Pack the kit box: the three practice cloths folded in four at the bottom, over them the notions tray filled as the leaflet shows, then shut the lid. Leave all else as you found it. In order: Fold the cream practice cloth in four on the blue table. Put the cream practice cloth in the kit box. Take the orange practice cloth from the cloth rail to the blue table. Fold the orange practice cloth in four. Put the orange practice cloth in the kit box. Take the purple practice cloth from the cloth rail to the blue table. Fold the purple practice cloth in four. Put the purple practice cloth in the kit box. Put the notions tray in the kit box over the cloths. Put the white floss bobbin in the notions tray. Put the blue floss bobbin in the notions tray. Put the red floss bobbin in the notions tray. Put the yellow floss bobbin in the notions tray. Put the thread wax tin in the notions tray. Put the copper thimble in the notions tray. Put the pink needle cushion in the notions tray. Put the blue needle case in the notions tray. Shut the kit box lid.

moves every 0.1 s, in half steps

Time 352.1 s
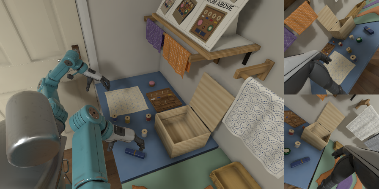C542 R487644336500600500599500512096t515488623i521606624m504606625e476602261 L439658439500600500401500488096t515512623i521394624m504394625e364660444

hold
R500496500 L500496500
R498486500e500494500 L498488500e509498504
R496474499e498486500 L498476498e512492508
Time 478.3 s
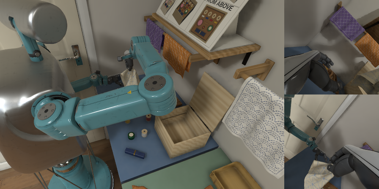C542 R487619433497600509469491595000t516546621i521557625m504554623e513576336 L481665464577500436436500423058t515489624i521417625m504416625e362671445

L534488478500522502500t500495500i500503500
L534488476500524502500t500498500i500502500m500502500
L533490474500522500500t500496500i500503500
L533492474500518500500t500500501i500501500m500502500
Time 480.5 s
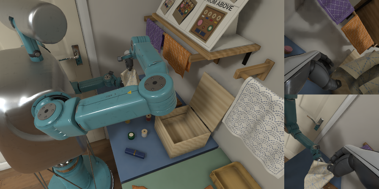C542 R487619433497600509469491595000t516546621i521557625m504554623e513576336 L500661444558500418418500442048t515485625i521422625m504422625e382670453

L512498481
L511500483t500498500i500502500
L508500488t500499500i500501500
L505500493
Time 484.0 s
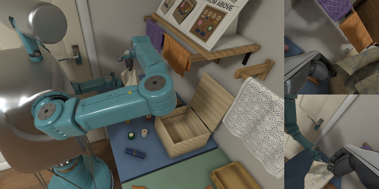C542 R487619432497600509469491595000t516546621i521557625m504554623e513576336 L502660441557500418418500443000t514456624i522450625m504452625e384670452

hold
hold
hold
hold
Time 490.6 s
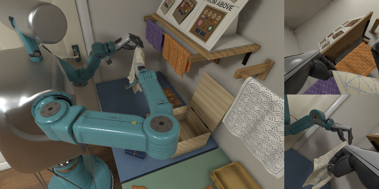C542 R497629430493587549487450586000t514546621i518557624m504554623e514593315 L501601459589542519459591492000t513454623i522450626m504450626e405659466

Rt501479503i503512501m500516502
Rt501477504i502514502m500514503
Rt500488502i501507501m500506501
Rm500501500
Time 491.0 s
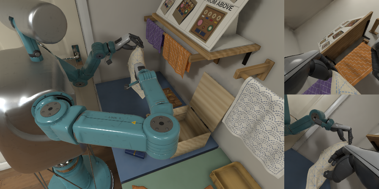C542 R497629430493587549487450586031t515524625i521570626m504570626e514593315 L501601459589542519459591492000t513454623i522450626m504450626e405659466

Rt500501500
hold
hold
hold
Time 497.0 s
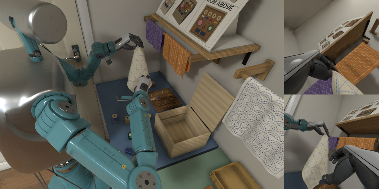C542 R499633417483567572547441566049t515515625i522579626m504579625e501623294 L501601459589542519459591492000t513454623i522450626m504450626e405659466

hold
hold
hold
hold
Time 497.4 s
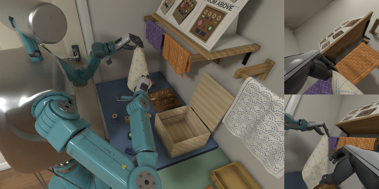C542 R499633417483567572547441566049t515515625i522579626m504579625e501623294 L501601459589542519459591492000t513454623i522450626m504450626e405659466

hold
hold
hold
B500499501
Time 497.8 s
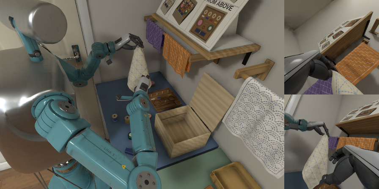C542 R499633417483567572547441566049t515515625i522579626m504579625e501623294 L501601459589542519459591491000t513454623i522450626m504450626e405659466

B496495510
B490486526
B484476543
B480468555
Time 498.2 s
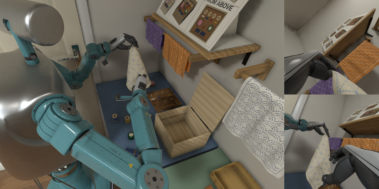C542 R495633418477567570540441570049t515515625i522579626m504579625e507623295 L492601460586542527460591488000t513454623i522450626m504450626e398659460

B478463563
B478463564
B479466559
L500502500500498500500 B483472549
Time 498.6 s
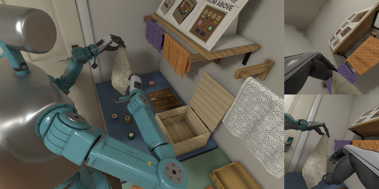C542 R485633417464567565527441576049t515515625i522579626m504579625e520623300 L475601458580542543463591481000t513454623i522450626m504451626e383659441

B488481534
B494492516
L499500504
hold
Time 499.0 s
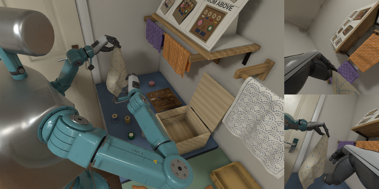C542 R483633418461567563523441577049t515515625i522579626m504579625e524623302 L471601458578542547464591479000t513454623i522450626m504451626e378659433

hold
hold
L500500500
Lt507466480
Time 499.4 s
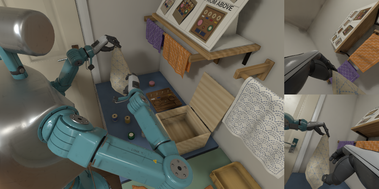C542 R483633418461567563524441577049t515515625i522579626m504579625e524623302 L471601458578542547464591479000t513454623i522450626m504451626e379659434

hold
hold
hold
hold
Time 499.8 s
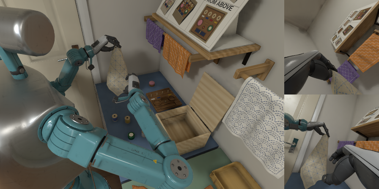C542 R483633418461567563524441577049t515515625i522579626m504579625e524623302 L471601458578542547464591479000t513454623i522450626m504451626e378659434

hold
hold
hold
hold
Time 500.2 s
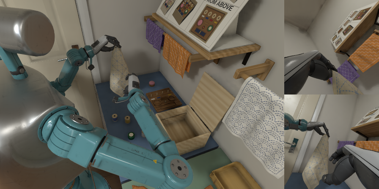C542 R483633418461567563524441577049t515515625i522579626m504579625e524623302 L471601458578542547464591479000t513454623i522450626m504451626e378659434

hold
hold
hold
hold
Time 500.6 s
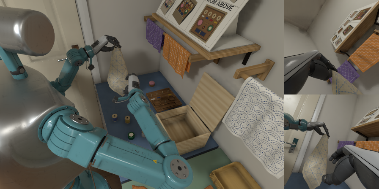C542 R483633418461567563524441577049t515515625i522579626m504579625e524623302 L471601458578542547464591479000t513454623i522450626m504451626e379659434

hold
hold
hold
hold
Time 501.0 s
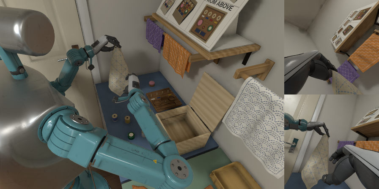C542 R483633418461567563524441577049t515515625i522579626m504579625e524623302 L471601458578542547464591479000t513454623i522450626m504451626e379659434

hold
hold
hold
hold
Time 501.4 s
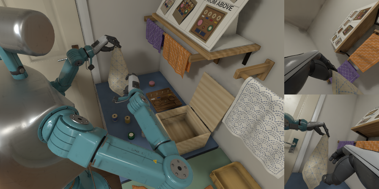C542 R483633418461567563524441577049t515515625i522579626m504579625e524623302 L471601458578542547464591479000t513454623i522450626m504451626e379659434

hold
hold
hold
hold
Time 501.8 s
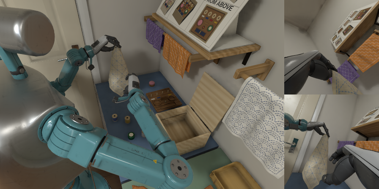C542 R483633418461567563524441577049t515515625i522579626m504579625e524623302 L471601458578542547464591479000t513454623i522450626m504451626e379659434

hold
hold
hold
hold
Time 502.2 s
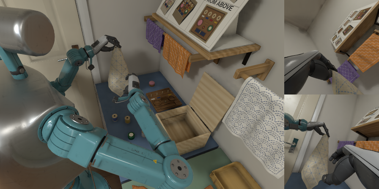C542 R483633418461567563524441577049t515515625i522579626m504579625e524623302 L471601458578542547464591479000t513454623i522450626m504451626e379659434

hold
hold
hold
hold
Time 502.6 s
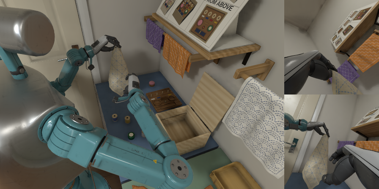C542 R483633418461567563524441577049t515515625i522579626m504579625e524623302 L471601458578542547464591479000t513454623i522450626m504451626e379659434

hold
hold
hold
hold
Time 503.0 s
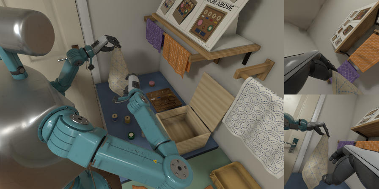C542 R483633418461567563524441577049t515515625i522579626m504579625e524623302 L471601458578542547464591479000t513454623i522450626m504451626e379659434

hold
hold
hold
hold
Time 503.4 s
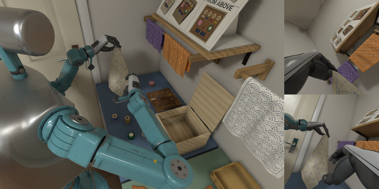C542 R483633418461567563524441577049t515515625i522579626m504579625e524623302 L471601458578542547464591479000t513454623i522450626m504451626e379659434

hold
hold
hold
hold
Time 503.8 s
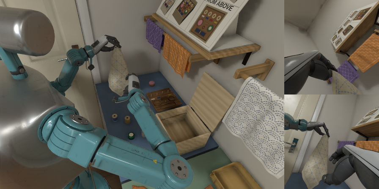C542 R483633418461567563524441577049t515515625i522579626m504579625e524623302 L471601458578542547464591479000t513454623i522450626m504451626e379659434

hold
hold
hold
hold
hold
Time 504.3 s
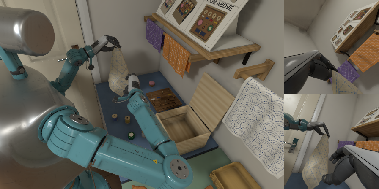C542 R483633418461567563524441577049t515515625i522579626m504579625e524623302 L471601458578542547464591479000t513454623i522450626m504451626e379659434

hold
hold
hold
hold
L500500502
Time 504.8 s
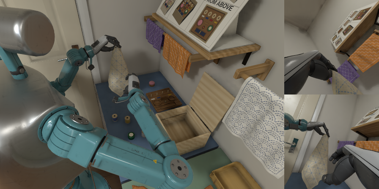C542 R483633418461567563524441577049t515515625i522579626m504579625e524623302 L471601458578542547464591479000t513454623i522450626m504451626e379659434

R504500499499502496500 L505500513
R508502498496506493500 L510500527500498500500
R512502497494510489500 L517502543
R516502497493512487500 L521504553498496502500
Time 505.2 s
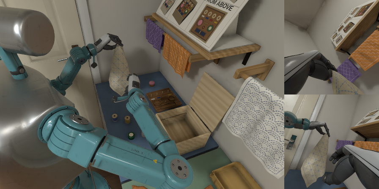C542 R485634417469571563524442578049t515515625i522579626m504579625e524623302 L474601465577542548464591478000t513454623i522450626m504451626e379657436

R518504496492514483500 L523506559
R518504496492514483500 L522508557498496500500
R515504495492514483500 L520510557498496500500
R517504494492514483500 L520512557
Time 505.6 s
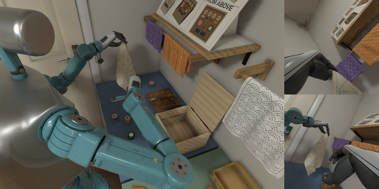C542 R490635416484577561525443578049t515515625i522579626m504579625e525623303 L478603477575544549463590476000t513454623i522450626m504451626e381654439

R517506494492514483500 L520514557500496502500
R517506494492514483500 L520516557500496502500
R519506494492514483500 L520518555498496502500
R519506494492514483500 L520520557498496502500
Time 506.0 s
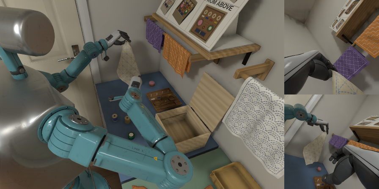C542 R494636415500582558526444579049t515515625i522579626m504579625e525623305 L483607489573546551462589474000t513454623i522450626m504451626e382651443

R519506494492514483500 L520522555498496500500
R519508494492516483500t500501500i500499500m500499500 L520522555498496500500
R519508494492514483500 L518522554498496502500
R519508494493512485500 L518522554498496502500
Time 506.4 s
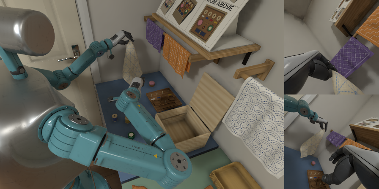C542 R499638413515584552528445579048t515515625i522578626m504578625e525624307 L487611501571547552462588472000t513454623i522450626m504451626e385647445

R521508491494508493500 L517528552498496502500
R523508491498506498500 L517532550498496502500
R524508489498504500500 L516538548498496502500
R520508490498504500500 L515538544498496502500
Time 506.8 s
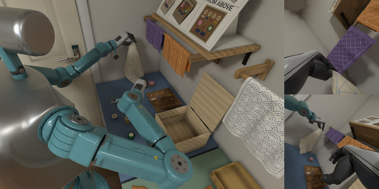C542 R504640411519585550530447579048t515516625i522578626m504578625e525623305 L490619511569549553461587470000t513454623i522450626m504451626e388644447

R517508492 L511532534498496502500
R513506495500502500500 L505522523
L503512512
hold
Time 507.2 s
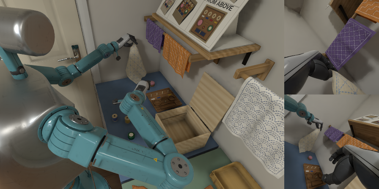C542 R506640410519585550531447579048t515516625i522578626m504578625e525622303 L491623515568550554461587469000t513454623i522450626m504451626e390642447

hold
hold
hold
hold
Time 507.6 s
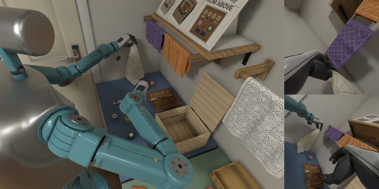C542 R506641410519585549531447579048t515516625i522578626m504578625e525623303 L492623515568550554461587469000t513454623i522450626m504451626e390642447

hold
hold
hold
hold
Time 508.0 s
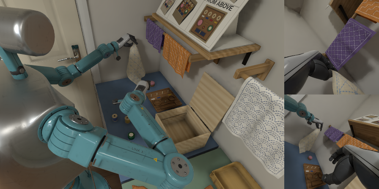C542 R506641410519585549531447579048t515516625i522578626m504578625e525623303 L492623515568550554461587469000t513454623i522450626m504451626e390642447

R503504497498500500500 L502504489498500502500
R509508492496500501500 L503510477497498505500
R512514489494500501500 L504518462497498505500
R514516489495500503500 L505522454495500507500
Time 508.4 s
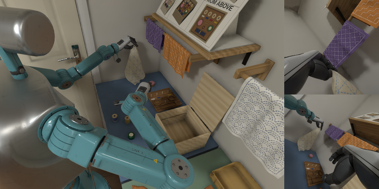C542 R507643408519586547532449580048t515516625i522578626m504578625e525622301 L492625510566553553459585467000t513454623i522450626m504451626e391645444

R514516489495500503500 L506524452495500507500
R512514489494500501500 L506524454495500507500
R510514490494500501500 L506528454493500508500
R509512492 L506528454493500508500
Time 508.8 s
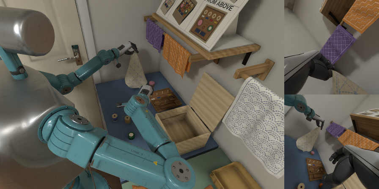C542 R510646406518588544532453582048t515516625i522578626m504578625e524620298 L493631499564558551454581464000t513454623i522450626m504451626e391650439

R507510492497500503500 L505530454493498508500e497520478
R507510492497500503500 L503530454493500508500e491516486
R507510494496500501500 L501532455494500509500e486512493
R505510495496500501500 L501532457494500509500e485510497
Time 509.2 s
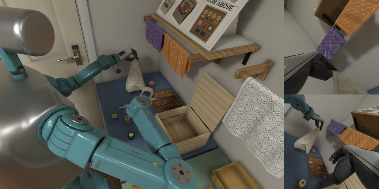C542 R511648405516590541533456583048t515516625i522578626m504578625e524619297 L493638490560564548450577460000t513454623i522450626m504451626e390654435

R505508495 L499534457493500508500e485508499
R505508495498500500500 L497534458493500508500e484508499
R503508495496500501500 L497534458493500508500e484506501
R501506496 L498536460492500510500e484504503
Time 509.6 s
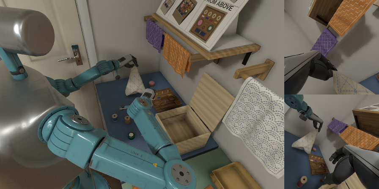C542 R512650403516591539533458584048t515516625i522578626m504578625e524618296 L493645481556569545446572457000t513454623i522450626m504451626e386656435

R503504497496500501500 L496538462494500509500e485502505
R502504500 L494536462493500508500e483502506
R502502500498500500500 L496530470495500507500e487500505
R500502500 L496520480497500505500e491500506
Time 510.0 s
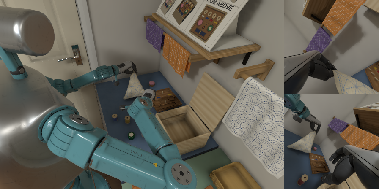C542 R512650403515591538533459585048t515516625i522578626m504578625e524618296 L492652474552574543442567454000t513454623i522450626m504451626e383656435

L498510490
hold
hold
hold
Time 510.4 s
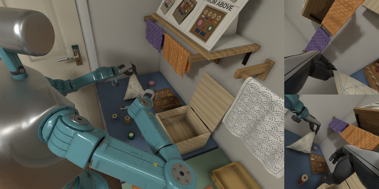C542 R512650403515591538533459585048t515516625i522578626m504578625e524618296 L491653473552574542442567454000t513454623i522450626m504451626e383656436

hold
hold
hold
hold
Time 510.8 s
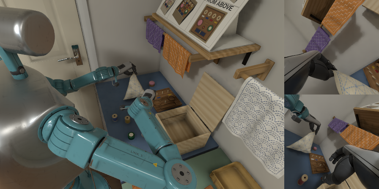C542 R512650403515591538533459585048t515516625i522578626m504578625e524618296 L491653473552574542442567454000t513454623i522450626m504451626e383656436

hold
R505500497 L501500485498500502500
R513498493502500500500 L502500471497500503500
R520496490506498499500 L503502456497500503500
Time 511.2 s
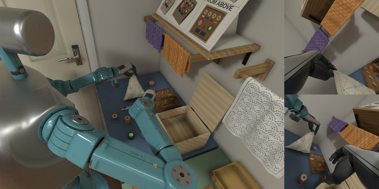C542 R514650402515591539533458585048t515516625i522578626m504578625e524617294 L492653469551575541441566453000t513454623i522450626m504451626e383657435

R526496488506496499500 L505506448495502505500
R528498486506496499500 L504510444495502507500
R528496486506498499500 L504510444495500507500
R528496486506498499500 L504512444495500507500
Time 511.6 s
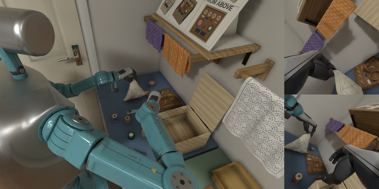C542 R520649400516589543531454583048t515516625i522578626m504578625e523613288 L492655457548579538438561451000t513454623i522450626m504451626e385659430

R526496488506496499500 L506514443493500508500
R526496488506496499500 L507518447491500508500
R526496488504496499500 L507522447492500510500
R524496489504496499500 L504526450494500509500e512504479
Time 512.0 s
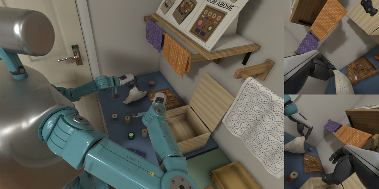C542 R525648397515587547528451583048t515516625i522578626m504578625e521609283 L493659446543584534434555448000t513454623i522450626m504451626e389661424

R522496489504496499500 L504530452494500509500
R520496490504496499500 L505532454492500510500
R520496490504496499500 L505536454492500510500
R519496492504494499500 L503538458492500510500e508502488
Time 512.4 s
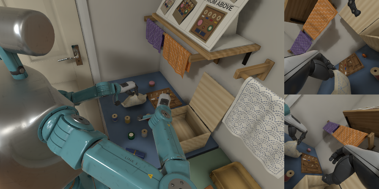C542 R529647395514586550525448582048t515516625i522578626m504578625e520606280 L494667436537588529431548445000t513454623i522450626m504451626e391662419

R515496493 L502540463492500510500e507496503
R511496496502496498500 L502532473493500508500e505496503
R507498496 L500524482495500505500e503500495
L500512490
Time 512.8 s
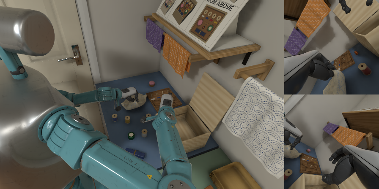C542 R532647394514585551522447582048t515516625i522578626m504578625e520604279 L494673430533591526429542444000t513454623i522450626m504451626e392662418

hold
hold
L500500500
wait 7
R496502509496494501500 L488500501500502502500
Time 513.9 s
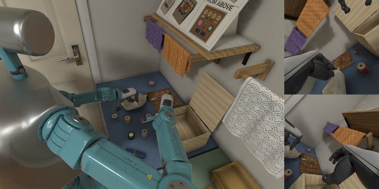C542 R531647394513585551522448582048t515516625i522578626m504578625e519604279 L494673430533591526429542444000t513454623i522450626m504451626e392662418

R490504521494488501500 L474502502
R484506532490482502500t500506499i499496499m500498499 L460504502498504502500
R481510537486478501500t500502500i500497500m500498500 L452504504497506505500
R480510539484476501500t501506500i500496500m500498500 L447506503497506505500
